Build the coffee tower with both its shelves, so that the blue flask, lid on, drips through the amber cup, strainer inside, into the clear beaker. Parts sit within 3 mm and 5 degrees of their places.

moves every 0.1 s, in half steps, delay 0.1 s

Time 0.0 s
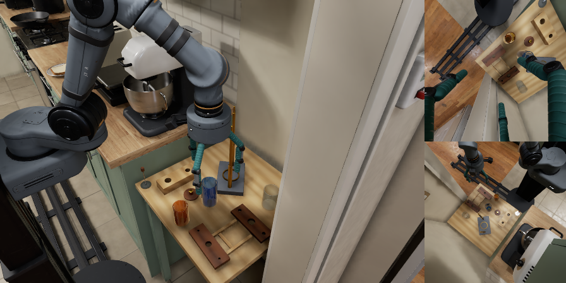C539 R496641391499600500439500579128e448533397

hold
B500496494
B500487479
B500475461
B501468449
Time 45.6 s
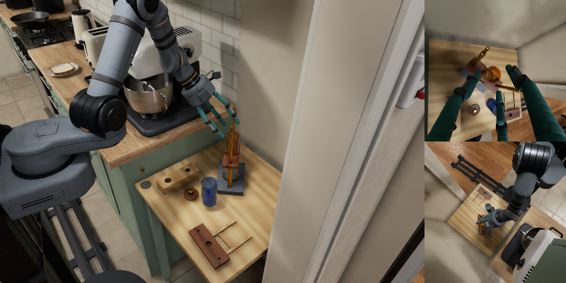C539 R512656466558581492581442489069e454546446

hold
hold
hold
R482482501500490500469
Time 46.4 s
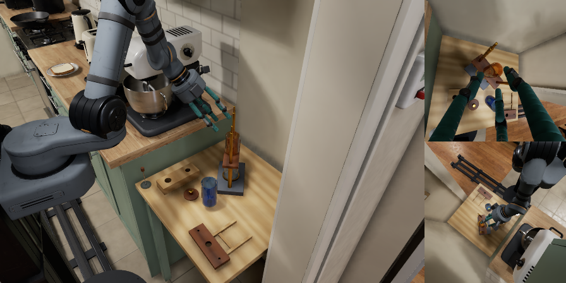C539 R501650467559580503580441504048e446539438

R449508490500464500500
R449514488500462500500e484502451
R446516486500462500500e482510438
R448518486500464500500
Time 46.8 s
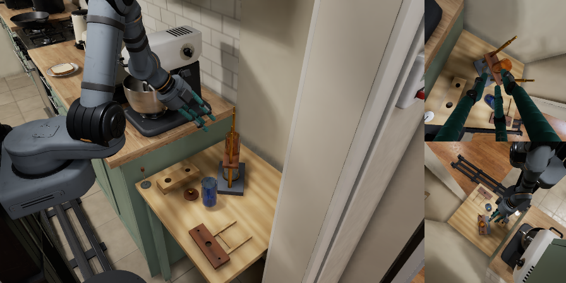C539 R492652465558580517576439524038e443538431

R446520486502462499500
R447522490502462501500e478518440
R447522488501462502500e478520440
R447522484500462500500
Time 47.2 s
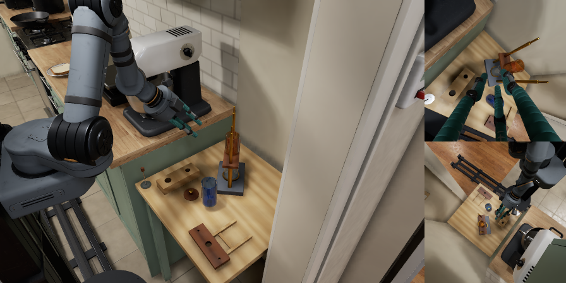C539 R479656462551579535564438545038e436543417

R449524488502462499500
R450526492502462501500
R449526490501462502500
R448526486500462500500e498520478
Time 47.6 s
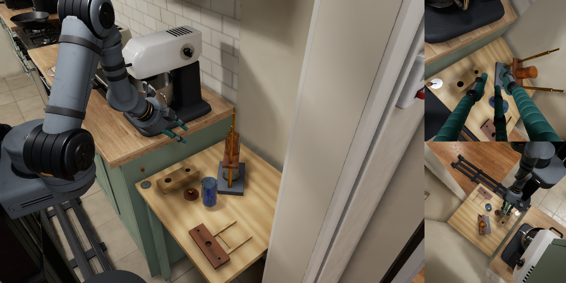C539 R469661460542578547551437559038e434545413

R449524488502462499500e502524479
R449526488502462499500e509526487
R449528490502462501500e516528491
R449528490502462501500e519528493
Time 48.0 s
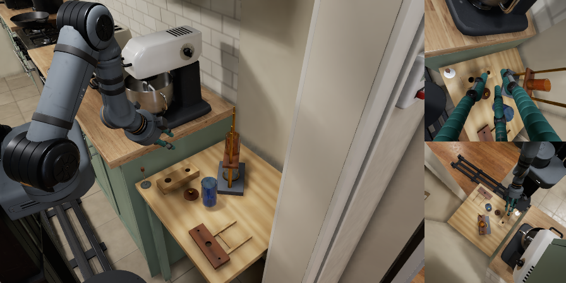C539 R456667457526577558530436571038e435551410

R447530488502462499500
R447530490502462499500
R450534492502462499500
R452538493502462499500
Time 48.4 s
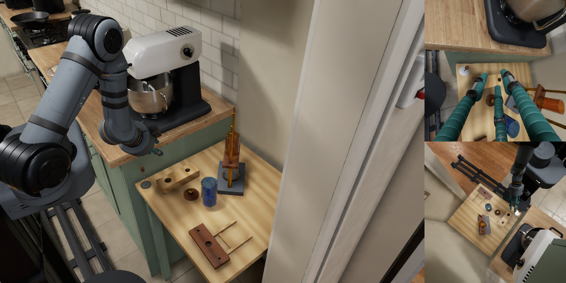C539 R444674455509576564509435576038e439559411

R451542495502464501500
R454542499502466501500e529552515
R461542503502472499500e520548517
R471540506500478500500e514544519
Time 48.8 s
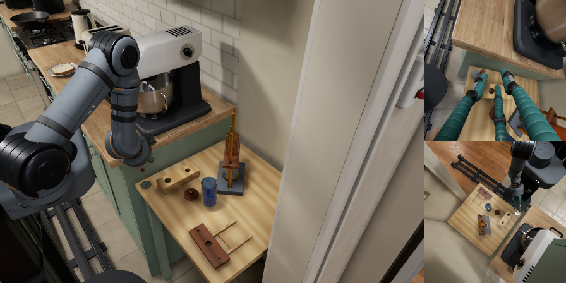C539 R434683455493575566490434574038e444569415

R479534506500484500500
R490520503500490500500
R496504501
hold
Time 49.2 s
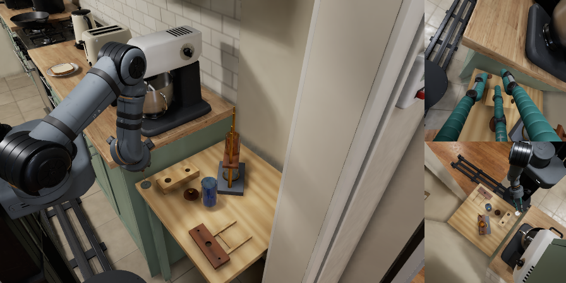C539 R431687455487575565484434573038e446574417

hold
R499518511498502501500
R495538520
R492546523498500501500
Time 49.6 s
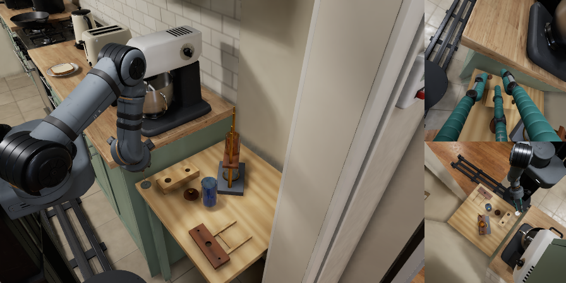C539 R430691457488575565485434574038e445578420

R495542520498500501500
R498532515
R498522509
R497512505
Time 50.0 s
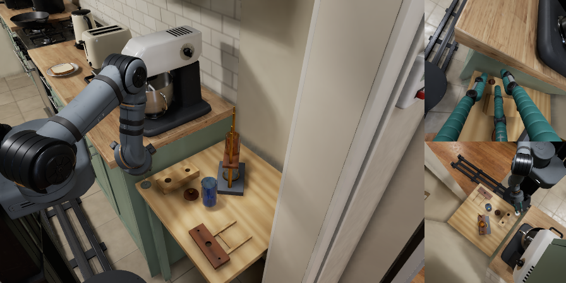C539 R430699461487576564485435574038e444585424

hold
hold
hold
R504502499500500500471
R504506499
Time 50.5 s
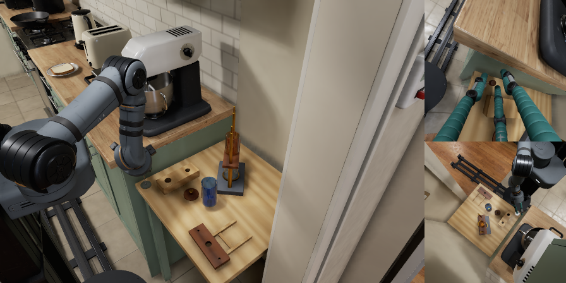C539 R430699461487576564485435574038e444585424

hold
hold
hold
hold
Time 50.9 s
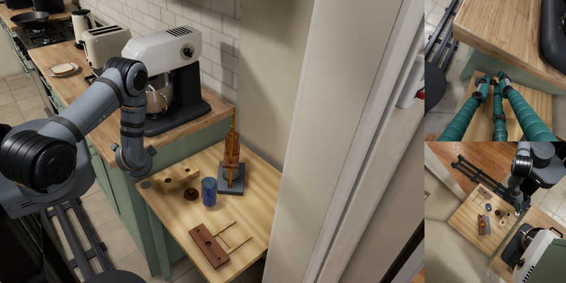C539 R430700461487576564485435574018e444586424

hold
hold
R500492500
R502482499500502500500
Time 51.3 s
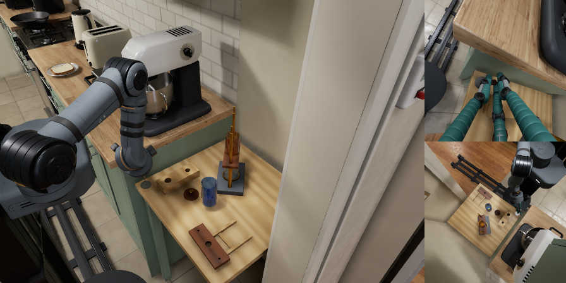C539 R430700461487576564485435574016e444585424

R504464501500506500500
R509444504500512500500
R520428505500520500500
R535418507500528500500
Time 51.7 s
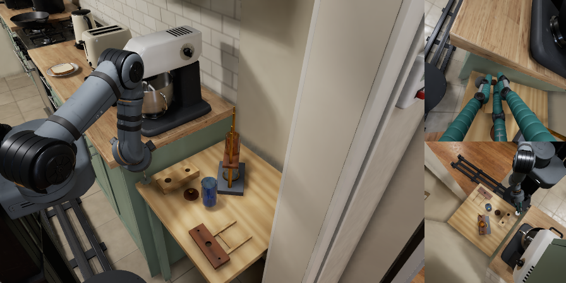C539 R432690461492576565490435575016e441573421

R548418509501532502500
R561422510501536502500
R572426511500538500500
R577430509500540500500
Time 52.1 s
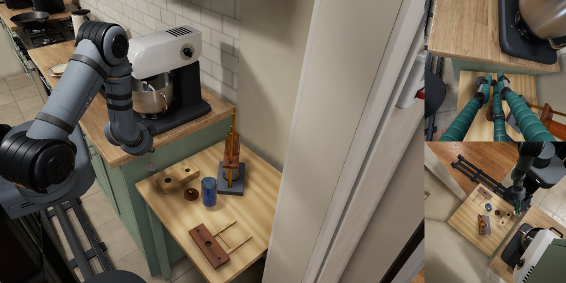C539 R443673463507576565509435575016e437556413

R583434507500540500500
R590434508499538498500
R595436506499538498500
R597438505499540498500
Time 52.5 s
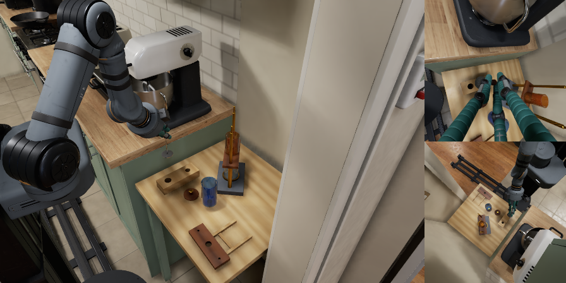C539 R461658464525576559530436570016e436544405

R599440505499540498500e497478468
R597442505499538498500e504482478
R595444506499536498500
R597448505499536498500
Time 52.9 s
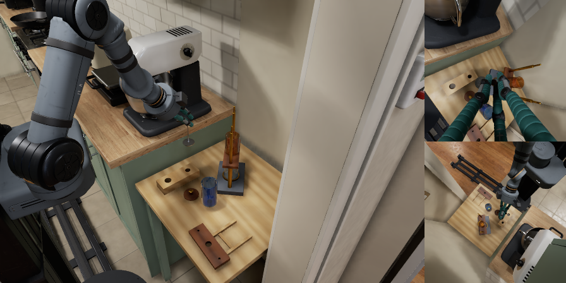C539 R480647465540577550547436561016e436540400

R593456506499536498500
R587462506499534498500
R582472503498532499500
R578482503497530497500
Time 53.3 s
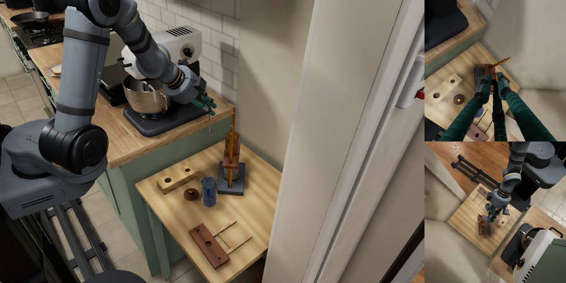C539 R502636466551577538563436545016e445534406

R570500503497528497500
R561514501497524497500
R544520500499516498500
R527518499499510498500
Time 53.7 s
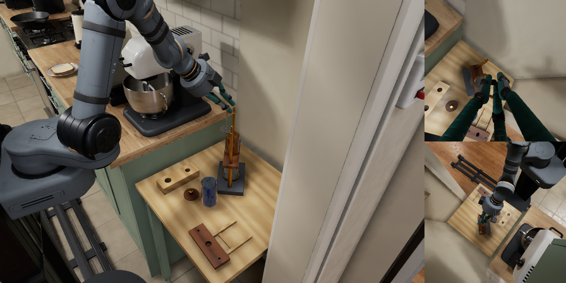C539 R515637466558577526570437534016e451537414

R512512499
R504504499
hold
R500500500
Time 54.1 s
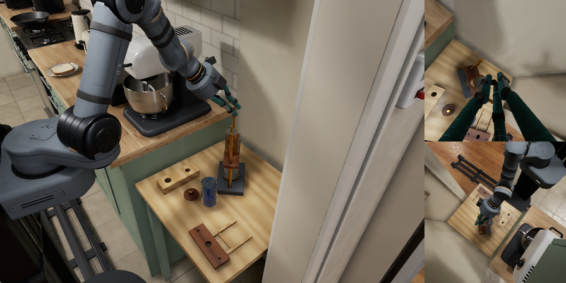C539 R518639466559577524570436532016e452538416

hold
hold
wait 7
R500506500
R502510501501500498500
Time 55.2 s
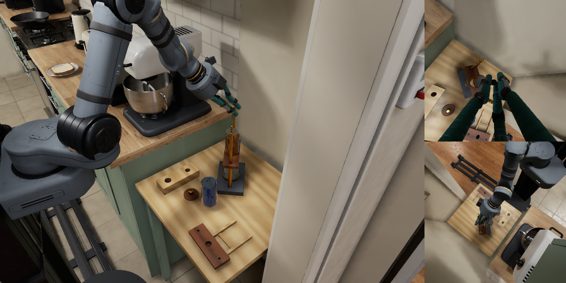C539 R518640466559577524570436532016e452538416

R502510501
R500510500
R498512501502500499500
R500512500
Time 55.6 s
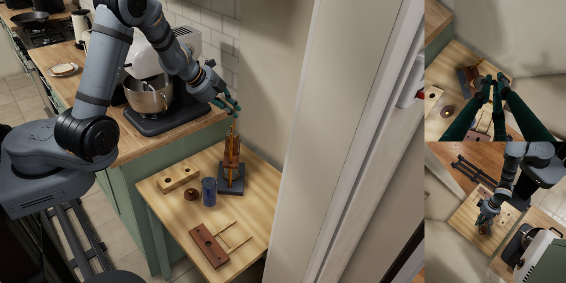C539 R518642466560576525569435531016e453540417

R500510500
R500512500
R498510501
hold
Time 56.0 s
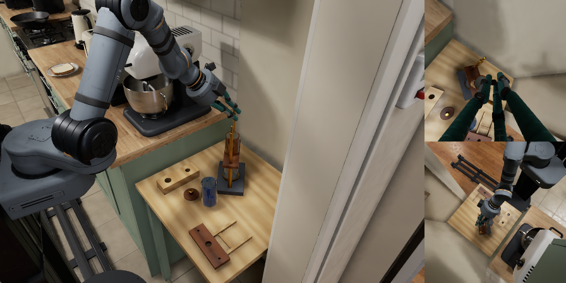C539 R518644467560576525569435531016e453542417

hold
hold
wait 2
R500518500
R502536499
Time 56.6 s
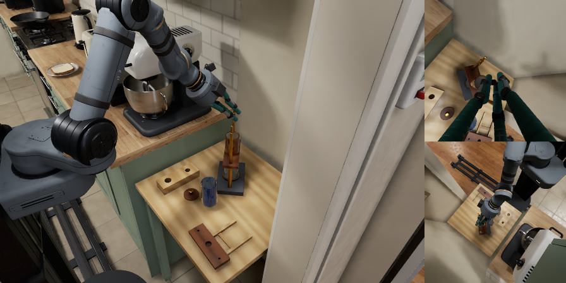C539 R518645466560576525569435531016e453542417

R502546501
R500546500
R500546500
R500544500
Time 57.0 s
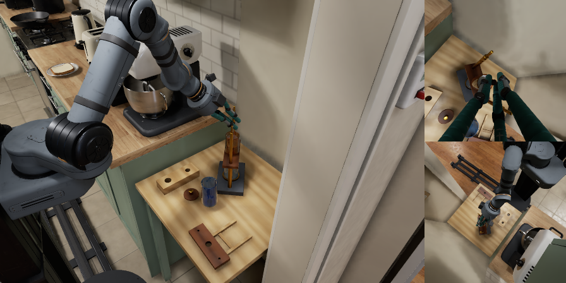C539 R518656466560576525569435531016e456551421

R500534500
R500524500498500501500
R499512498
R498504501500500500500
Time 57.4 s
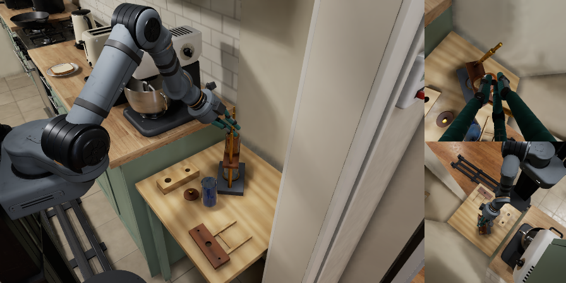C539 R518661467560576525569435531016e457555422

R498502499
hold
hold
hold
hold
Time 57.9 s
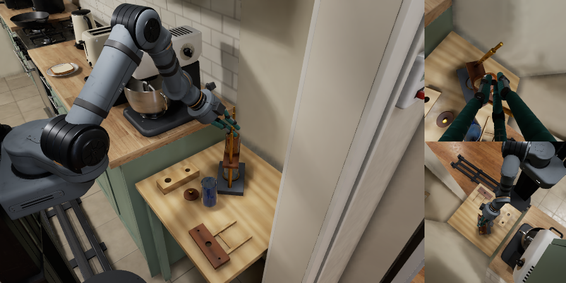C539 R518661466560576525569435531016e457555422

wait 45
R502502499500500500513
hold
hold
hold
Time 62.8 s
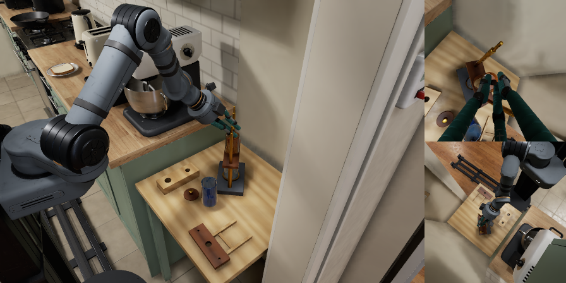C539 R518662466560576525569435531025e457555422

hold
R496494499
R486484496
R477472492
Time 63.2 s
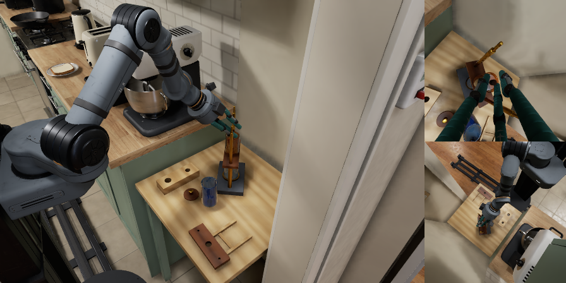C539 R517661466560576525569435531029e456553421

R474464489
R472462489
R471464487
R479476492
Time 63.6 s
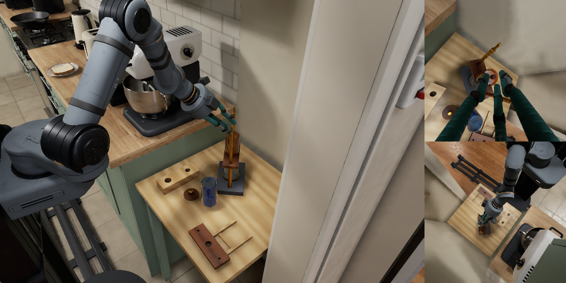C539 R511653464560576525569435531029e451546417

R491490496
hold
hold
hold
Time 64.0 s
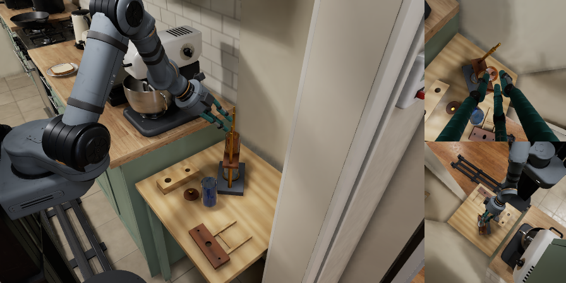C539 R509651463560576525569435531029e450545417

hold
R485486492499498502540
R470474484497498505540
R458476468494498508540
